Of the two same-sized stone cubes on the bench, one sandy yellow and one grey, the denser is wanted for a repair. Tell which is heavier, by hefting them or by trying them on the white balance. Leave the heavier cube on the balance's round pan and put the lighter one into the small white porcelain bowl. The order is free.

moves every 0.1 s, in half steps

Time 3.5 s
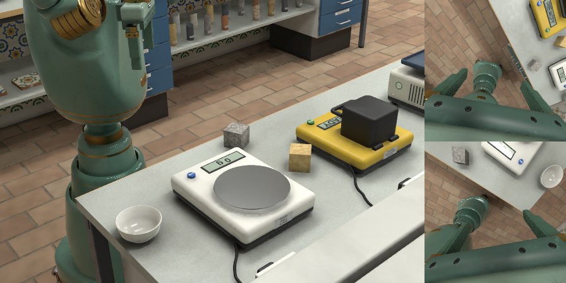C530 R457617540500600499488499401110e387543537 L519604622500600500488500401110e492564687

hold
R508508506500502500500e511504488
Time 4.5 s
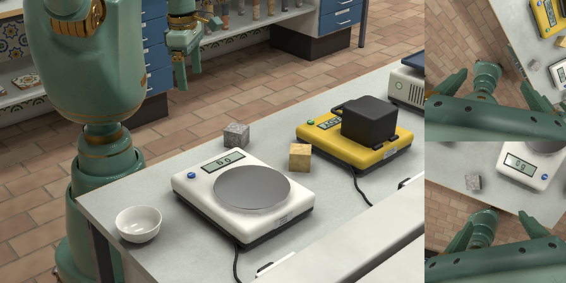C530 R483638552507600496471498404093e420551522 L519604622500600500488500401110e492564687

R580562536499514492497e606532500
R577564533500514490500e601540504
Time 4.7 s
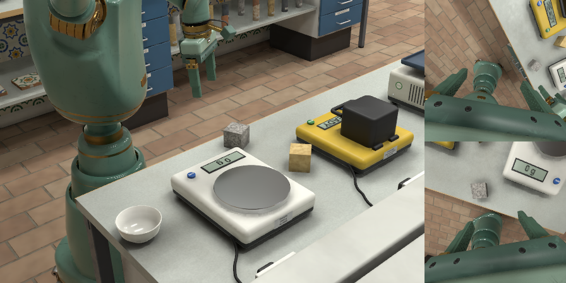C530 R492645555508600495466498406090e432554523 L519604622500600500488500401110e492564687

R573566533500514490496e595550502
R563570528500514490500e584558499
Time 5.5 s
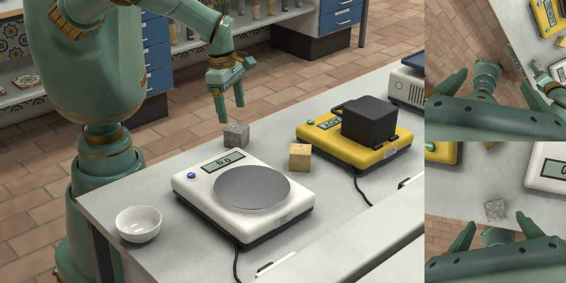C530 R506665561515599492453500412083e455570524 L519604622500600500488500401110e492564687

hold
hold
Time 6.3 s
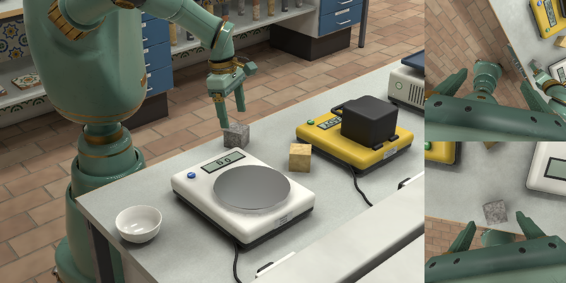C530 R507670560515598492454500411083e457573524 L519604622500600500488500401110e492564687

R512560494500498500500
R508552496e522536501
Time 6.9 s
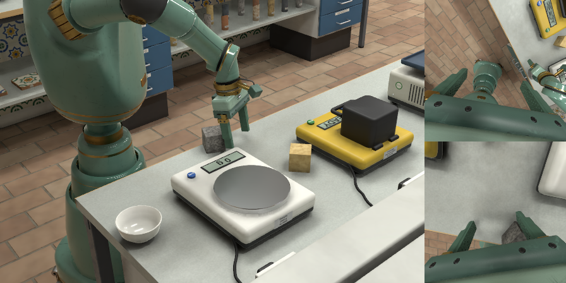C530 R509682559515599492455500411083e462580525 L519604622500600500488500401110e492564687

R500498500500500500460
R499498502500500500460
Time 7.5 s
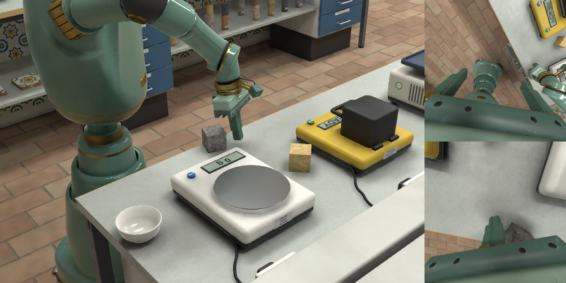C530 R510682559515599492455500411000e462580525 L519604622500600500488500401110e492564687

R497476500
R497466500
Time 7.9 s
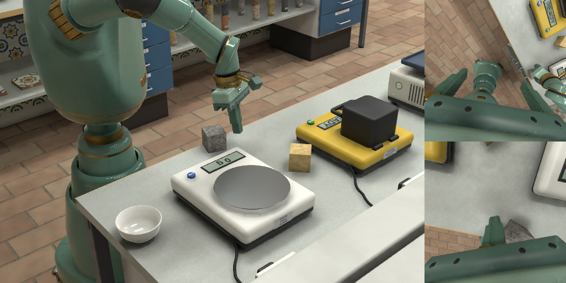C530 R509676559515599492455500411000e460577525 L519604622500600500488500401110e492564687

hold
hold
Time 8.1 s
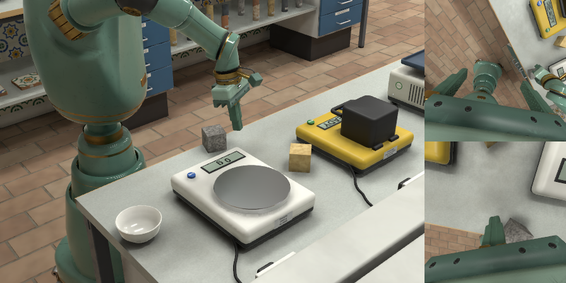C530 R509675559515599492455500411000e460576525 L519604622500600500488500401110e492564687

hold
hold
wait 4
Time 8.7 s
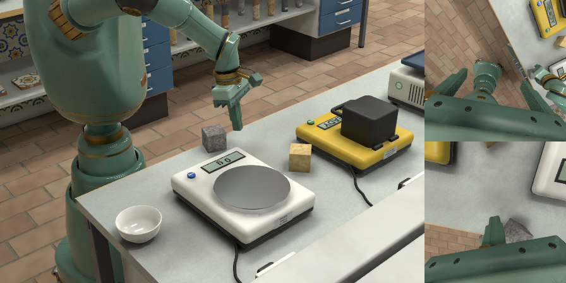C530 R509675559515599492455500411000e460576525 L519604622500600500488500401110e492564687

R494480498501490498510
R488458499501480498522
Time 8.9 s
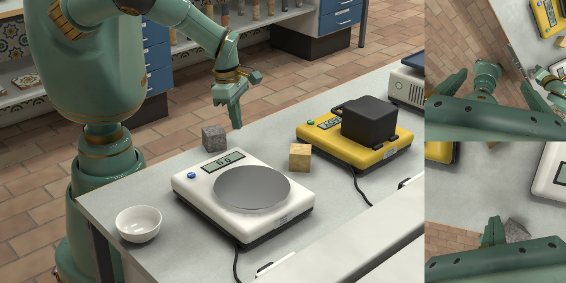C530 R509673559516598493459500409015e459575524 L519604622500600500488500401110e492564687

R482436497500472500500e453480473
R477426498500466500515e444480472
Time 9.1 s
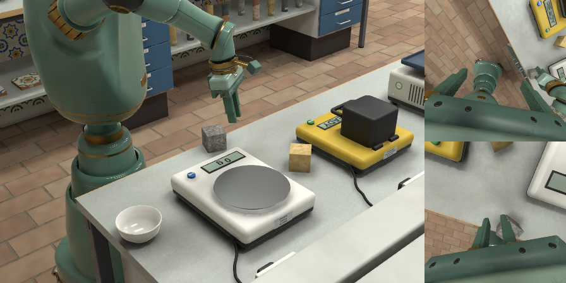C530 R507666559516599495469500405035e454573521 L519604622500600500488500401110e492564687

R475424497500462500500e439482471
R475432497500462500514e443488473
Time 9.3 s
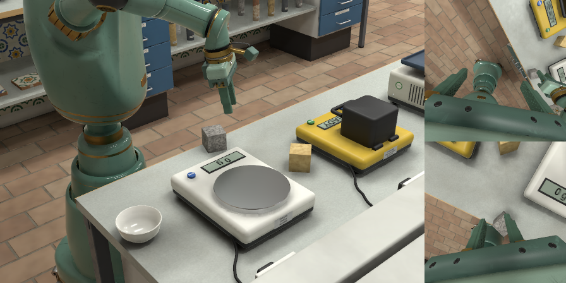C530 R504658558517598497482500402049e447571518 L519604622500600500488500401110e492564687

R475450497500462500500e453500476
R472472497498462499515e460514474
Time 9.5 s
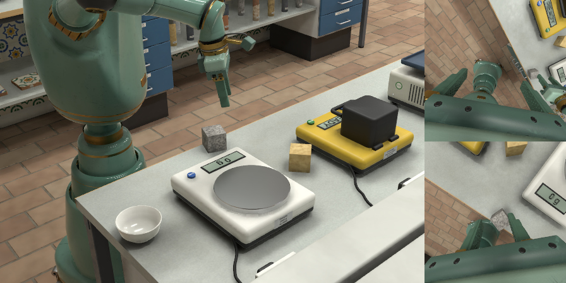C530 R502654558518598499492500400051e442571516 L519604622500600500488500401110e492564687

R471500496498462499500
R469522495500462500512
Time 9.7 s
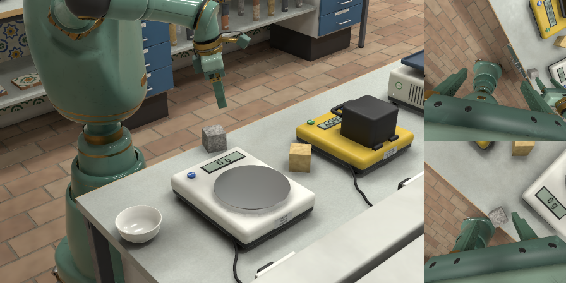C530 R499654558518598502510500400077e438574513 L519604622500600500488500401110e492564687

R469544495500464500500
R472556495500466500506
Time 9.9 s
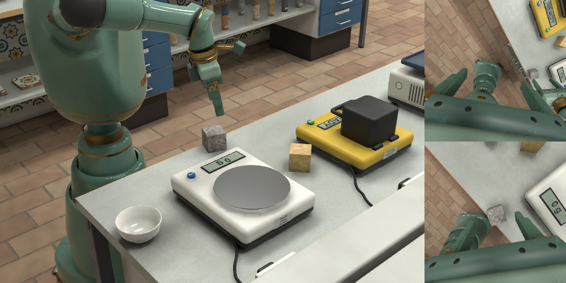C530 R496658557518598504520500402078e436578510 L519604622500600500488500401110e492564687

R476550495500474500500
R484534498500482500500
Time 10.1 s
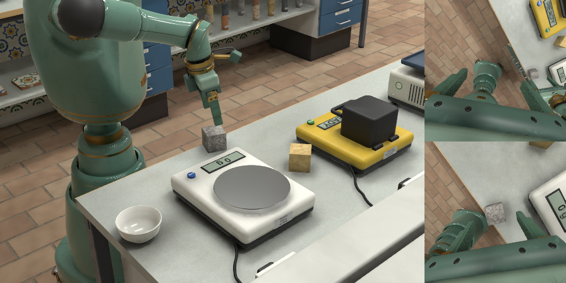C530 R493664557517598506531500405084e435581509 L519604622500600500488500401110e492564687

R490518500
hold
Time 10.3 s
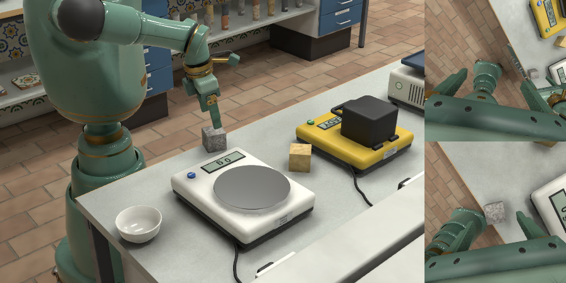C530 R493666557517598506534500406084e435583508 L519604622500600500488500401110e492564687

R498500499500500500500
R500498500
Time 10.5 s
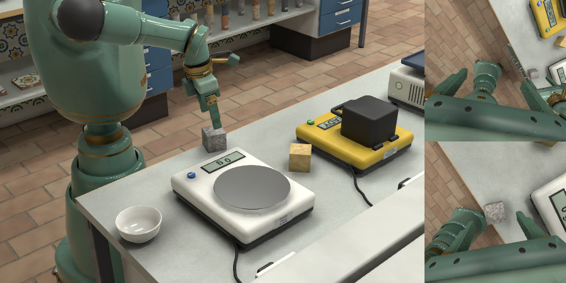C530 R493666557517598506534500406084e434583508 L519604622500600500488500401110e492564687

hold
R499502502
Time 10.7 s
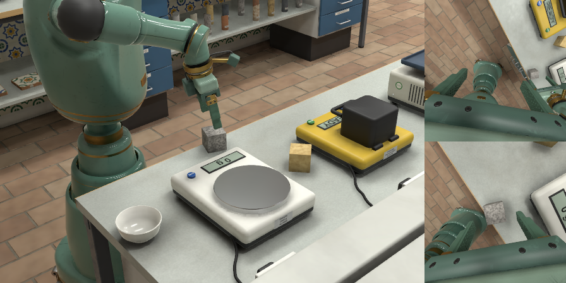C530 R493666557517598506534500406084e435583508 L519604622500600500488500401110e492564687

R500522503
R504544505e527516507
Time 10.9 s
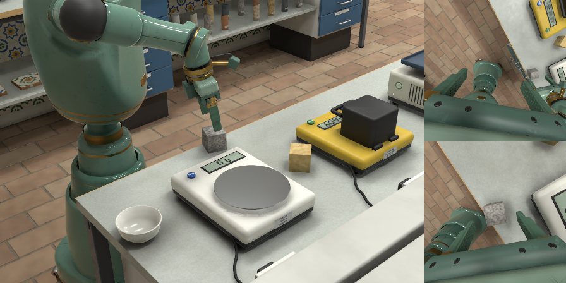C530 R493669557517598506534500406084e436583508 L519604622500600500488500401110e492564687

R506556505499500502500e534520507
R506558505
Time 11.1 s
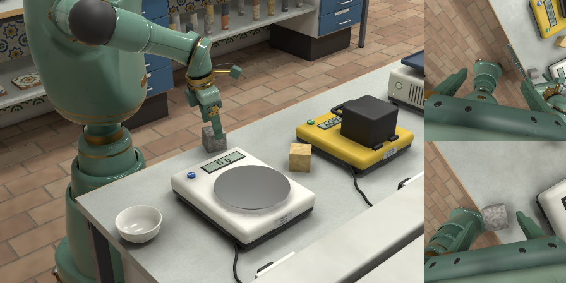C530 R494675557516599506534500406084e439585509 L519604622500600500488500401110e492564687

R506550505
R504538505
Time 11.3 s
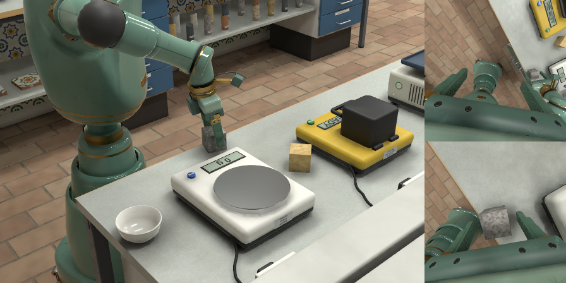C530 R494680558516599506534500406084e443587510 L519604622500600500488500401110e492564687

R503520502e514500505
hold
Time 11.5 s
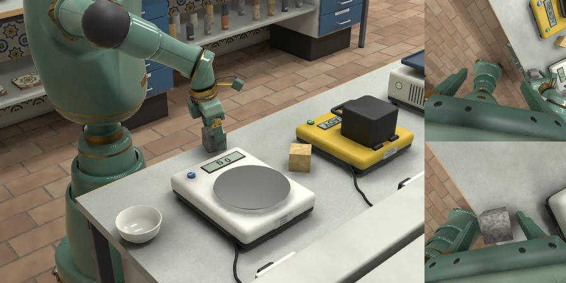C530 R495682558516599506534500406084e445587511 L519604622500600500488500401110e492564687

R500500500
R497500500500500500460
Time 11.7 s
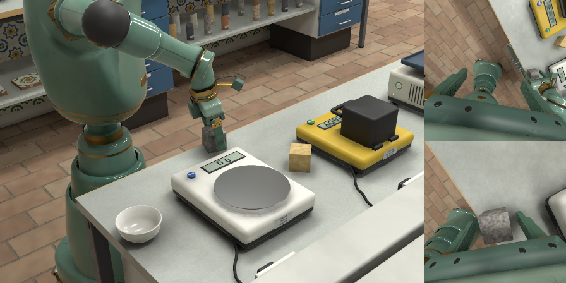C530 R495682558516599506534500406084e445587511 L519604622500600500488500401110e492564687

R498500499500500500460
R500498500500500500460
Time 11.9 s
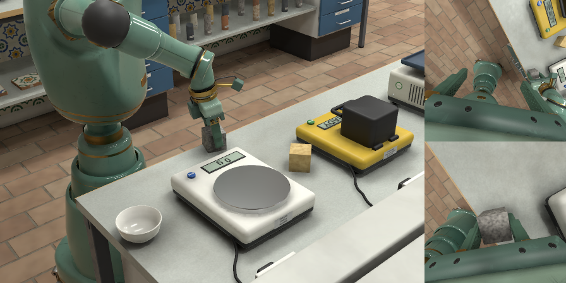C530 R495682558516599506534500406049e445587511 L519604622500600500488500401110e492564687

R499498502500500500460
R499496502500500500490
R499482502500500500490
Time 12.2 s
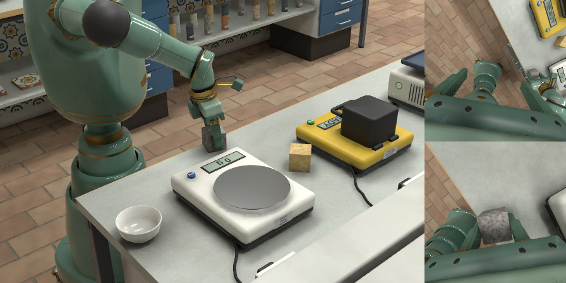C530 R495682558516599506534500406050e445587511 L519604622500600500488500401110e492564687

R500468500500500500490
R500464500
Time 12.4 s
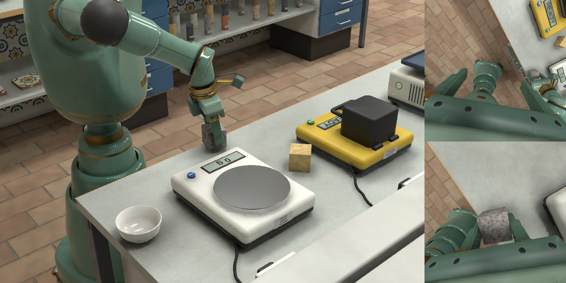C530 R495679558516599506534500406050e444586511 L519604622500600500488500401110e492564687

R497466500
R499478502
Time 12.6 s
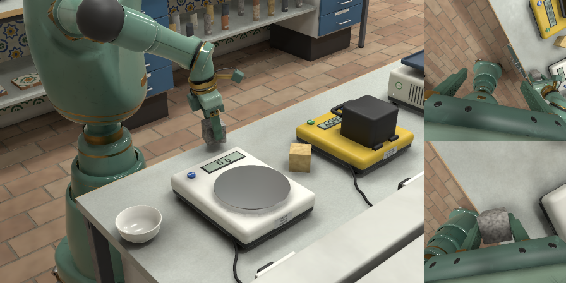C530 R495676558516599506534500406050e442584511 L519604622500600500488500401110e492564687

hold
hold
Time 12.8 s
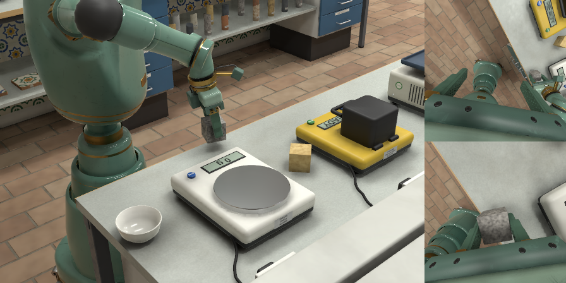C530 R495675558516599506534500406050e442584511 L519604622500600500488500401110e492564687

hold
hold
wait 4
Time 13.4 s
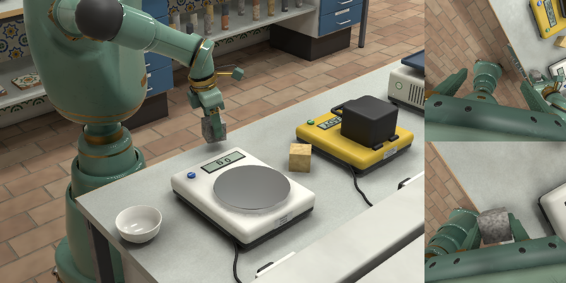C530 R495675558516599506534500406050e442584511 L519604622500600500488500401110e492564687

R503482485501504498500
R509464467501508498500
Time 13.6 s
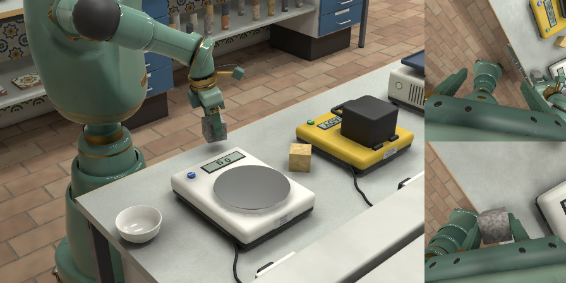C530 R495673556517598506532500405050e441584510 L519604622500600500488500401110e492564687

R515448445500514500500
R520442428499516502500
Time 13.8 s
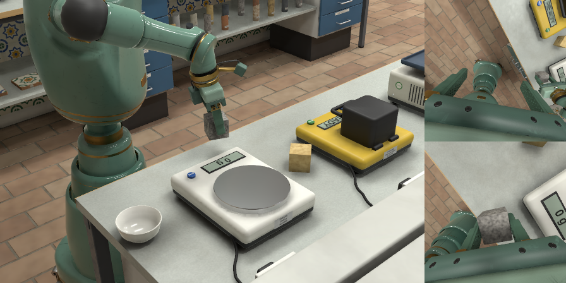C530 R497668550517598505527500404050e436583509 L519604622500600500488500401110e492564687

R525448417500518500500e455508484
R527460408500518500500e463516486
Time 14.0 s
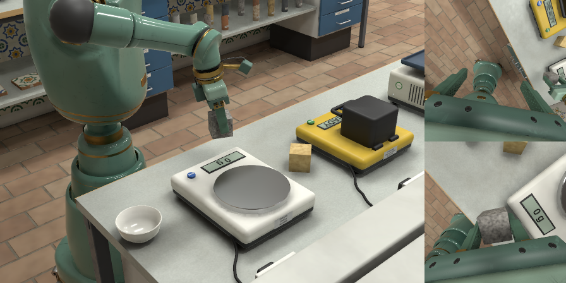C530 R500663541517598504521501402050e431583507 L519604622500600500488500401110e492564687

R528476399498520499500e477516491
R531486399498520499500e489514495
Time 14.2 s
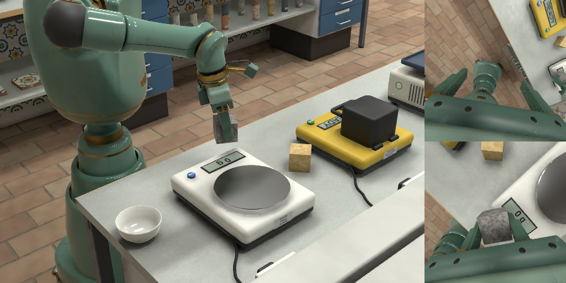C530 R503661530518598503514500401050e428585506 L519604622500600500488500401110e492564687

R531490399498518499500
R529490398500518500500
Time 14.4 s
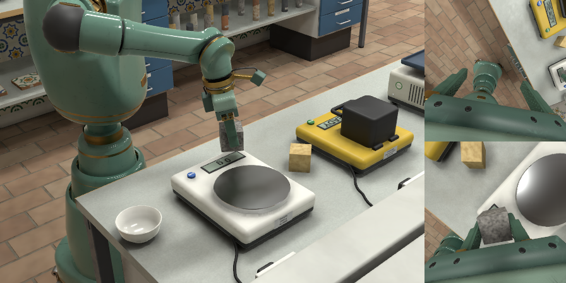C530 R506660520518598502508501400050e427587505 L519604622500600500488500401110e492564687

R529490398500518500500
R528490399498518499500
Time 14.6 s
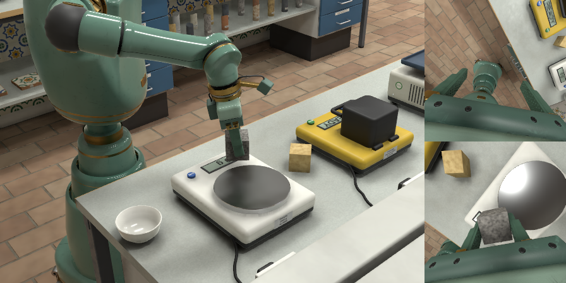C530 R509660510517598502502501400050e429586506 L519604622500600500488500401110e492564687

R529492402498518499500
R526498410497518500500
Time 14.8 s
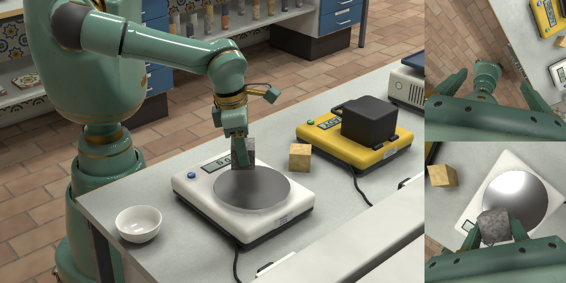C530 R512659500518598500495501400050e431586506 L519604622500600500488500401110e492564687

R520510428497514500500
R515520449498510499500
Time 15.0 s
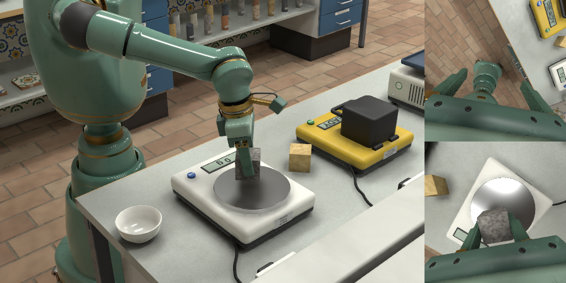C530 R514661493517599499491501400050e435586507 L519604622500600500488500401110e492564687

R509526470498506499500
R505524486
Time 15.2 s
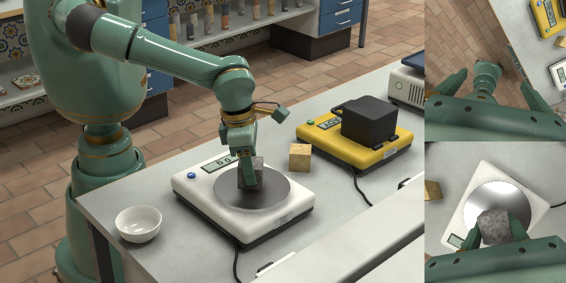C530 R515664490517598499489500401050e437588508 L519604622500600500488500401110e492564687

R500514497
hold
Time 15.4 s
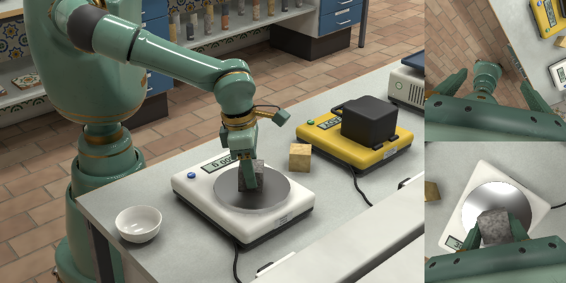C530 R515665490518598498489500401050e438588508 L519604622500600500488500401110e492564687

R497502500
hold
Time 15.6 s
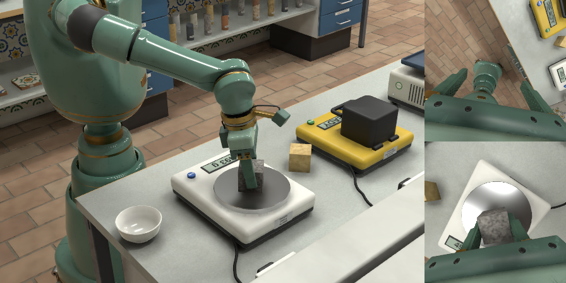C530 R515665490518598498489500401050e438588508 L519604622500600500488500401110e492564687

R499504502500500500510
R499502502
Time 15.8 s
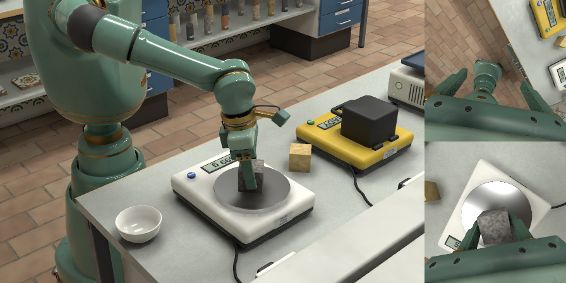C530 R515665490517598498489500401060e438588508 L519604622500600500488500401110e492564687

R500500500
hold
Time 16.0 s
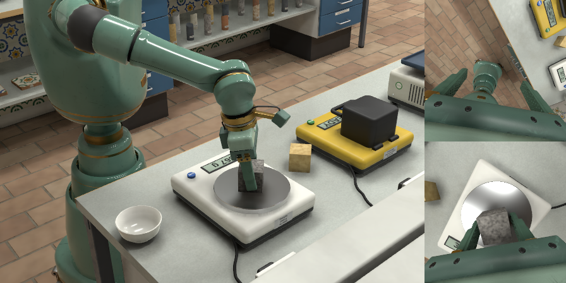C530 R515665490517598498489500401060e438588508 L519604622500600500488500401110e492564687

R499494502
R499474502
